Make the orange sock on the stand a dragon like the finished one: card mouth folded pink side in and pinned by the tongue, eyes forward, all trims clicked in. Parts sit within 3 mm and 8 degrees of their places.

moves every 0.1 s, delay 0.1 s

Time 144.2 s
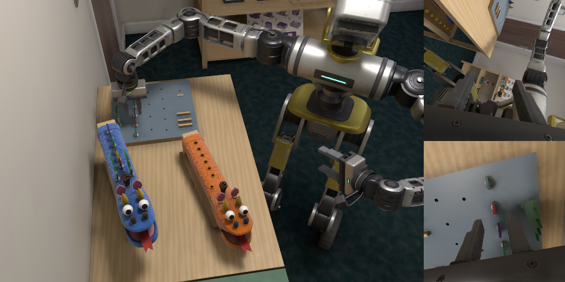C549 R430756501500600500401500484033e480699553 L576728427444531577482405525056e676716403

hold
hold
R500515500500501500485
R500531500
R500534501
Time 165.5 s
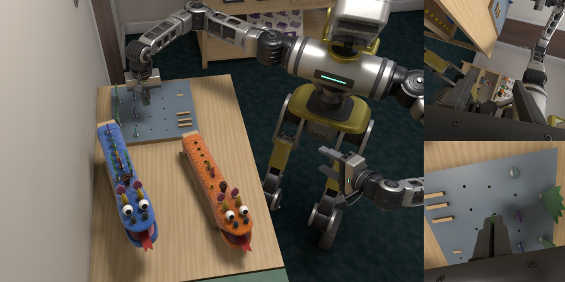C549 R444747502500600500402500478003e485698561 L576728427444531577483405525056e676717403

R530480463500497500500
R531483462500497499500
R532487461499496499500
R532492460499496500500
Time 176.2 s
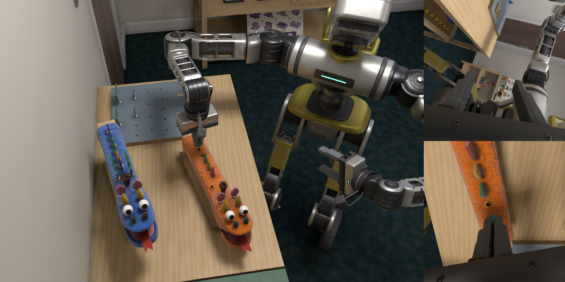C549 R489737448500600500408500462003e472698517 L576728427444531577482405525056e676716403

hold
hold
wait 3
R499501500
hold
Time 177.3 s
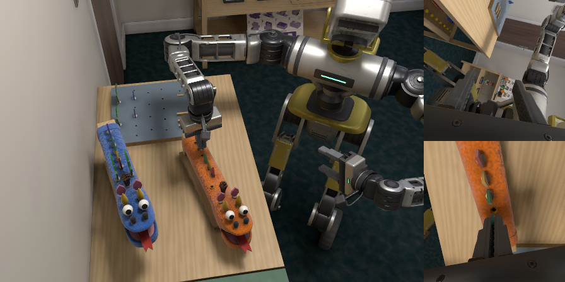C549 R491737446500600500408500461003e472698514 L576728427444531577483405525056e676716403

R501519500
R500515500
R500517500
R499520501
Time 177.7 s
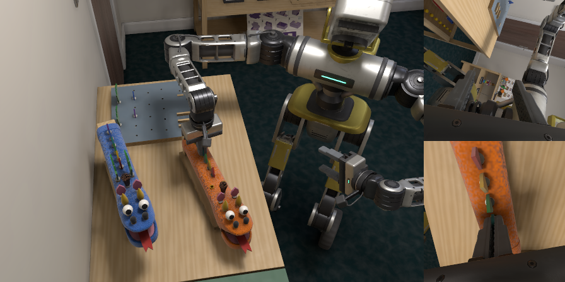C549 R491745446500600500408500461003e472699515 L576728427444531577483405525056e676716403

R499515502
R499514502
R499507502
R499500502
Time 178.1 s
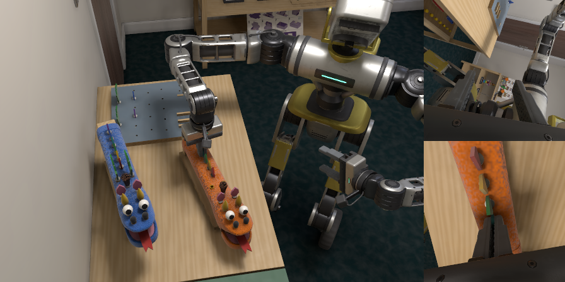C549 R491746446499600499408499461003e472700515 L576728428444531577483405525056e676716403

R499498502
hold
hold
hold
R499500502500500500515
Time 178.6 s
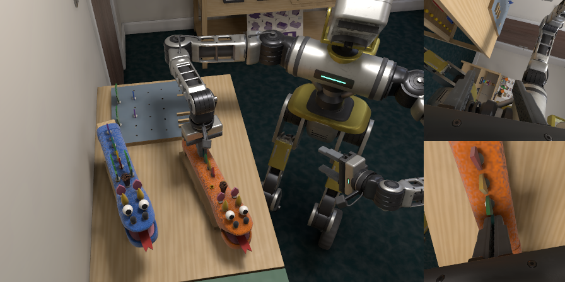C549 R491746446500600500408500461003e472700515 L576728427444530577482405525056e676716403

R499501502
hold
R500497499
R500485499
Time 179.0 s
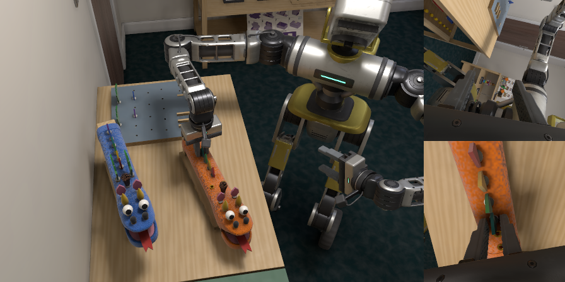C549 R491746447500600499408500461018e472700516 L576728428444531577483405525056e676716403

R500473500
R498462504
R494457509
R483470523501502500500
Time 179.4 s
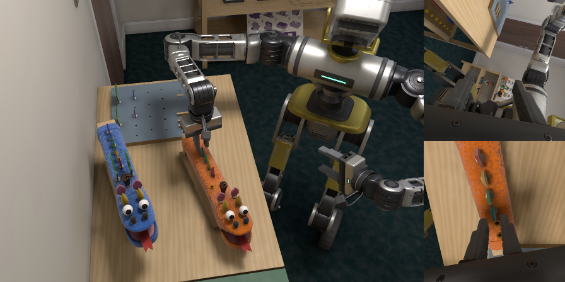C549 R491735447500600499408500461018e472697515 L576728427444531577482405525056e676716403

R473490535501503500500
R468505541500503500500
R467513542500503500500
R468516542500503500500
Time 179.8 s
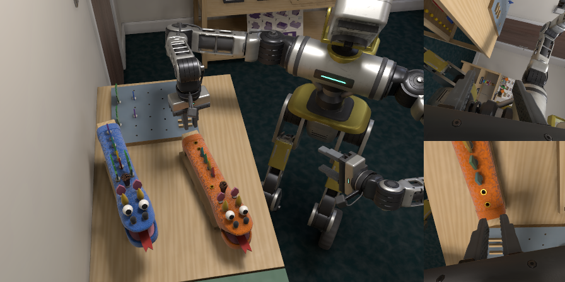C549 R480728460500600500407500464018e473696529 L576728427444530577483405525056e676716403

R468516542500503500500
R468516542500503500500
R468516541500503500500
R468516541501504500500
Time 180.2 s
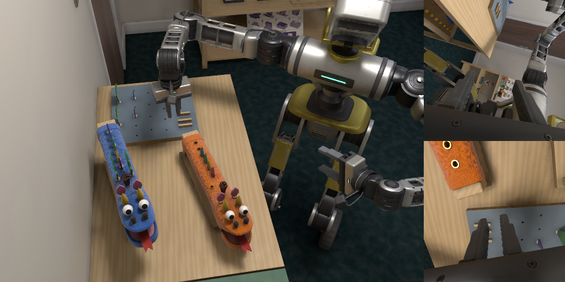C549 R467735479500600499405500469018e478698549 L576728427444530577483405525056e676716403

R468516541501504501500e515502528
R468516541500504501500e515503525
R468515541500503500500e514502522
R468515541500503500500e511500517
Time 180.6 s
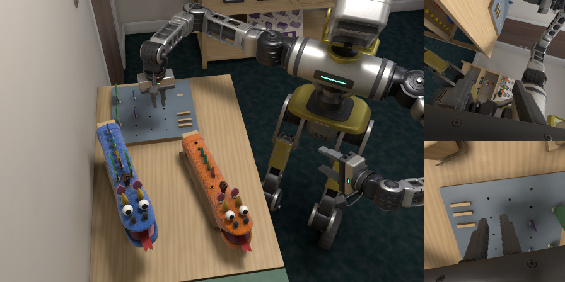C549 R453742498500600500403500474018e485699561 L576728427444530577482405525056e676717403

R468516541500504500500e510499513
R468516541500504500500e507500510
R468516541500503501500
R469515540500502501500
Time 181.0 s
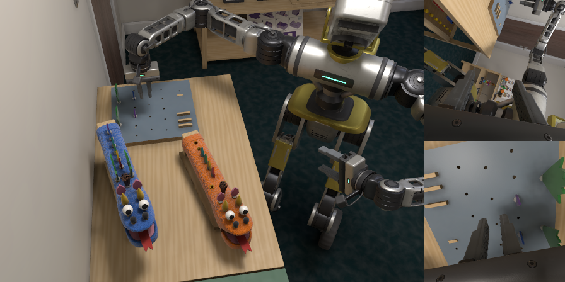C549 R439749516500600500402500479018e490699567 L576728427444531577483405525056e676716403

R471514538500502500500
R475512532500502500500
R482509523501502501500
R491504511
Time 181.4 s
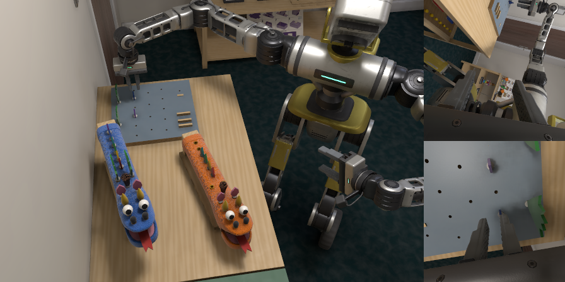C549 R427756533500600499402500483018e490698568 L576728427444531577482405525056e676716403

R497501503
hold
hold
R501515500
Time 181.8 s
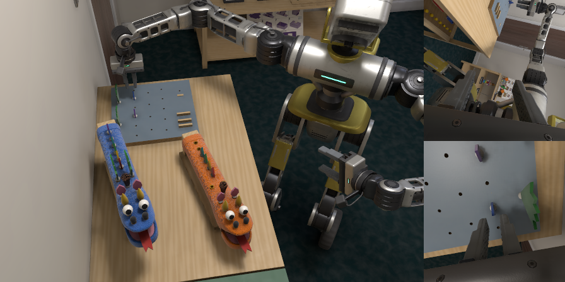C549 R424757536499600500401500484018e490698567 L576728427444531577482405525056e676716403

R502530500500500499500e498504499
R501533500e498504498
R500526500e497502497
R500515501e498500498
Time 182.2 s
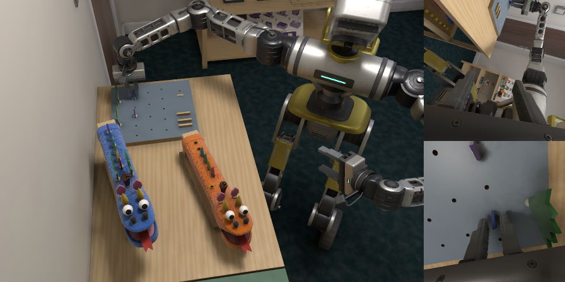C549 R425768536500600500401500484018e489699566 L576728427444531577482405525056e676716403

R500505500e500500500
Re500500501
hold
R500500500500500500482
hold
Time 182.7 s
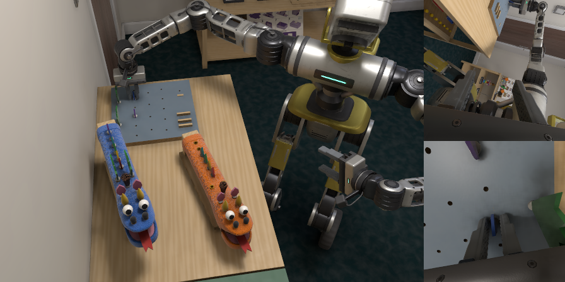C549 R425770536500600500401500484018e488699566 L576728427444531577483405525056e676716403

hold
hold
R500498500
R500492500
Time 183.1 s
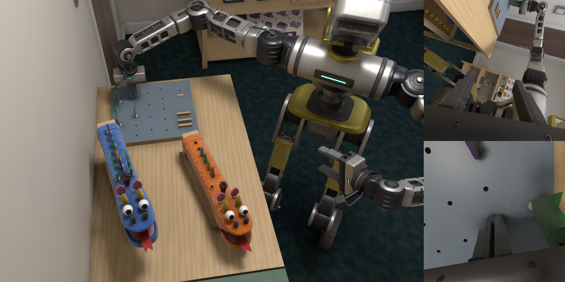C549 R425770536500600500401500484003e488699566 L576728427444531577482405525056e676716403

R502484498
R509478488500499500500
R518476478500498500500
R526477469500498500500
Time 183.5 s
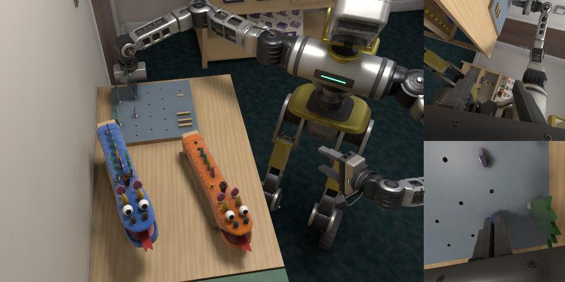C549 R427763533500600500402500482003e489699567 L576728427444531577482405525056e676716403

R530479463500497500500e502501503
R531481460500497499500e499503499
R531482460500497499500e496502495
R532482460500497500500e494501492
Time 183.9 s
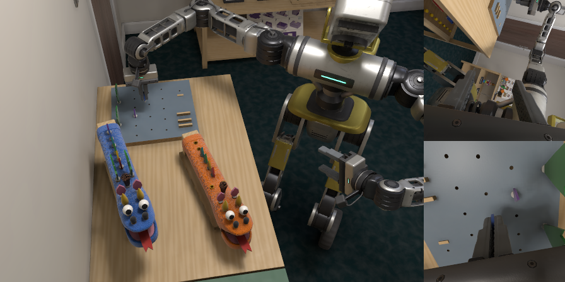C549 R440754516500600500402500478003e491699568 L576728427444531577483405525056e676716403

R532482460499496500500
R531482460499496499500
R532484459500496499500
R533487459500496500500
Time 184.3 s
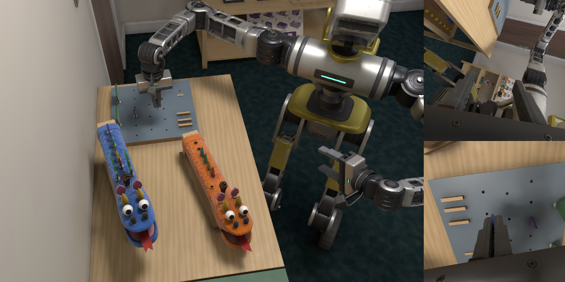C549 R454746498500600500404500473003e487699564 L576728427444531577482405525056e676716403

R533490459500496500500
R533491458500497499500
R533492458500497499500
R533493458500496500500
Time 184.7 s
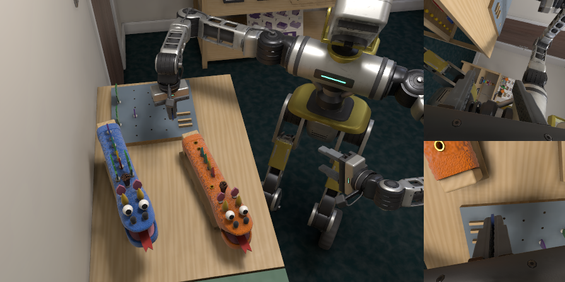C549 R468741480500600500405500468003e480698552 L576728427444531577482405525056e676716403

R533493458499496500500
R532493459500497500500
R530494461500498500500e493495457
R525495468499498500500
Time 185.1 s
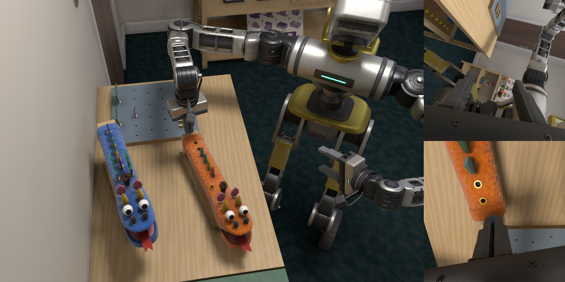C549 R482738461500600500407500463003e473698534 L576728427444531577482405525056e676716403

R519496477
R510498487
hold
hold
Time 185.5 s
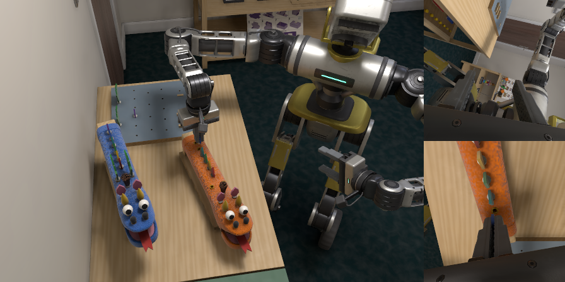C549 R489737452500600500408499462003e472697521 L576728427444531577482405525056e676716403

hold
R500510500
R499519500501499499500
R499520500
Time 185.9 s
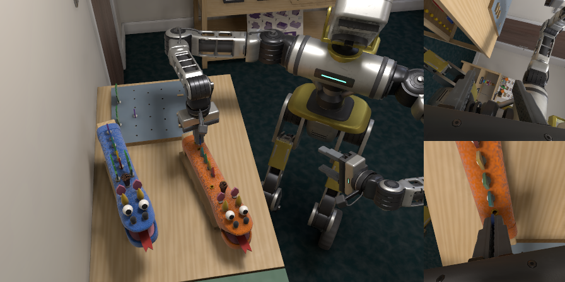C549 R489740452500600500408500461003e472697522 L576728427444531577483405525056e676716403

R499516500500500500500
R500516501
R500517500
R500515500
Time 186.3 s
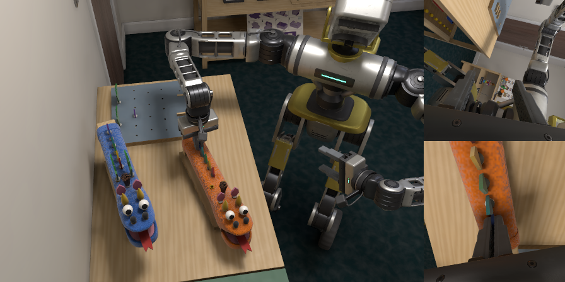C549 R488746452500600500408500461003e472699522 L576727428444531577483405525056e676715403

R500513500
R500506500
R500499500
R500498500
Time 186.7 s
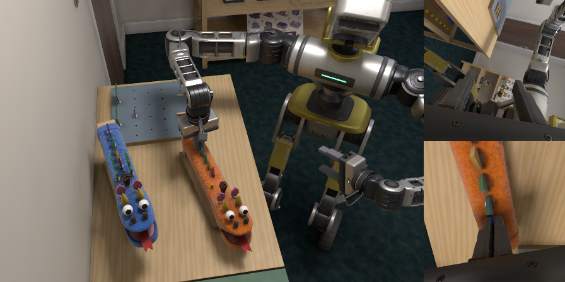C549 R488746452500600500408500461003e472699522 L576728428444531577482405525056e676716403

hold
hold
hold
R500499500500500500515
R500501500
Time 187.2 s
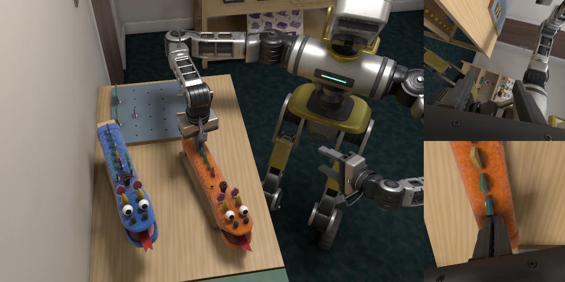C549 R488746452500600500408500461003e472699522 L576728427444531577482405525056e676716403

R500500500
R500497500
R500486500
R500474501
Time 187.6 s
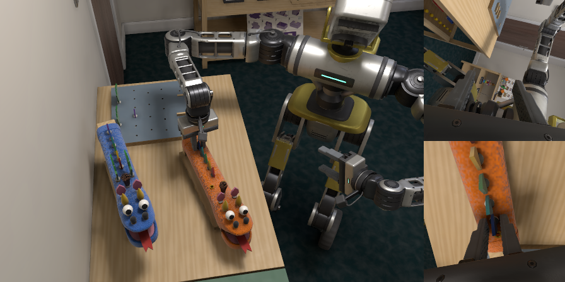C549 R488745452500600500408500461018e472699522 L576728427444531577483405525056e676716403

R497462503
R492458507500501500500e501486502
R480473519500502500500
R469493531501503500500
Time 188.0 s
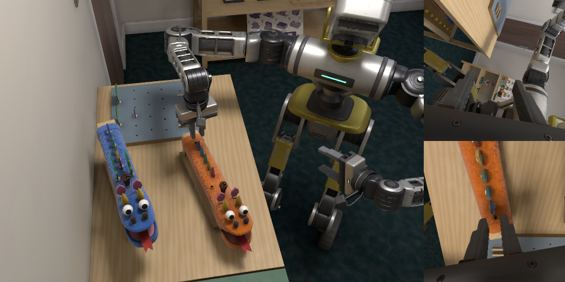C549 R487730454500600500408500462018e472695522 L576728427444531577482405525056e676716403

R464509536501504499500
R463518535500504500500
R463521535500504500500
R464520535500504500500
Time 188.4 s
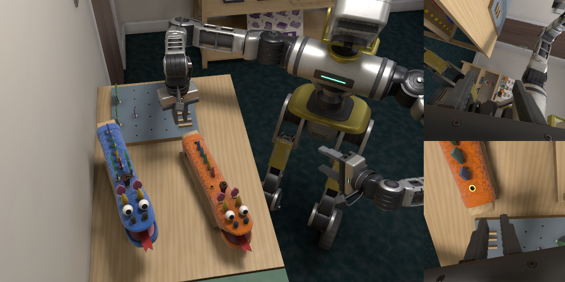C549 R472732468500600500406500467018e474697538 L576728427444531577483405525056e676716403

R464520535500504500500
R464520535500504501500
R464520535500505501500
R465520535500505500500
